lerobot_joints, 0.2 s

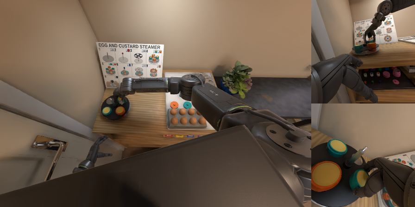R joints 62 10 -89 77 44 -47 29, 526 105 57, 3 -1 -100, 66 75 1, 45, tips 12 10 105, 20 68 106, 6 68 105, -9 35 47, -18 34 43. L joints -53 25 6 121 92 -18 -38, 265 218 8, 27 -57 -78, -96 -9 -27, 81, tips 13 10 103, 18 -89 104, 3 -90 105, -11 -90 102, -24 -88 86. Torso joints 798. Base. Head -15 60. Camera 116 -15 631, 48 -13 -87, -26 -97 0
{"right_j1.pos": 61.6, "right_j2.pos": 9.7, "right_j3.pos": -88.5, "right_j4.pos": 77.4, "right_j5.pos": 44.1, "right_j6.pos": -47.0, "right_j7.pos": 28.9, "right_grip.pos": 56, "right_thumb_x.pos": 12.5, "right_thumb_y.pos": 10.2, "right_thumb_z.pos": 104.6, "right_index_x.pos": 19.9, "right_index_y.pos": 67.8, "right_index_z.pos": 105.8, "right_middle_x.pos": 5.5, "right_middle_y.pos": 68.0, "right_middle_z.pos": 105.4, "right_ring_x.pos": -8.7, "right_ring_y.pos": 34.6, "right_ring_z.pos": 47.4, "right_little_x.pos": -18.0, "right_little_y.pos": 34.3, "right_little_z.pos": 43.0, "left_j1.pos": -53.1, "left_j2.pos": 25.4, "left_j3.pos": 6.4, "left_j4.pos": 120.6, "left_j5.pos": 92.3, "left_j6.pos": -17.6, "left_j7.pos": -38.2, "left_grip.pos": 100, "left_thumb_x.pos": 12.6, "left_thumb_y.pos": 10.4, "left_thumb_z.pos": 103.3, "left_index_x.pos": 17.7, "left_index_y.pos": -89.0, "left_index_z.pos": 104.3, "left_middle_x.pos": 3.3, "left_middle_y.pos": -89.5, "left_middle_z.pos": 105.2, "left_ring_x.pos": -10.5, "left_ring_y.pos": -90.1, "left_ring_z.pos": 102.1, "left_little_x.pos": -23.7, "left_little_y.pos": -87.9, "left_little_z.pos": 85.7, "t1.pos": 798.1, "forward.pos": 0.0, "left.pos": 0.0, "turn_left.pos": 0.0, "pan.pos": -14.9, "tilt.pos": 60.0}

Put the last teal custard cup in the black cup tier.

{"right_j1.pos": 60.9, "right_j2.pos": 9.5, "right_j3.pos": -88.7, "right_j4.pos": 76.3, "right_j5.pos": 43.6, "right_j6.pos": -46.0, "right_j7.pos": 28.5, "right_grip.pos": 38, "right_thumb_x.pos": 12.5, "right_thumb_y.pos": 16.2, "right_thumb_z.pos": 104.1, "right_index_x.pos": 19.9, "right_index_y.pos": 65.3, "right_index_z.pos": 105.3, "right_middle_x.pos": 5.5, "right_middle_y.pos": 65.5, "right_middle_z.pos": 104.9, "right_ring_x.pos": -8.8, "right_ring_y.pos": 35.2, "right_ring_z.pos": 47.3, "right_little_x.pos": -18.0, "right_little_y.pos": 35.3, "right_little_z.pos": 43.0, "left_j1.pos": -53.0, "left_j2.pos": 25.4, "left_j3.pos": 6.4, "left_j4.pos": 120.6, "left_j5.pos": 92.4, "left_j6.pos": -17.6, "left_j7.pos": -38.3, "left_grip.pos": 100, "left_thumb_x.pos": 12.6, "left_thumb_y.pos": 10.4, "left_thumb_z.pos": 103.3, "left_index_x.pos": 17.7, "left_index_y.pos": -89.0, "left_index_z.pos": 104.3, "left_middle_x.pos": 3.3, "left_middle_y.pos": -89.5, "left_middle_z.pos": 105.2, "left_ring_x.pos": -10.5, "left_ring_y.pos": -90.1, "left_ring_z.pos": 102.1, "left_little_x.pos": -23.7, "left_little_y.pos": -87.9, "left_little_z.pos": 85.7, "t1.pos": 798.1, "forward.pos": -0.2, "left.pos": 0.1, "turn_left.pos": 0.0, "pan.pos": -14.9, "tilt.pos": 60.0}
